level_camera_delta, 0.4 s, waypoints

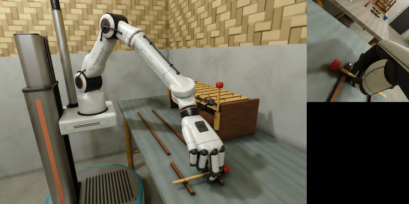R 163 405 497, 0 100 0, 31 0 -95, 3, tips 22 55 176, 34 79 177, 10 79 177, -14 58 81, -31 58 74. Base. Camera 434, -1 29 96, 100 4 0

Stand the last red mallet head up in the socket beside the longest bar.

R504444505500500500497t504532486i497485494m499486493r500503498l500500499 B500500500
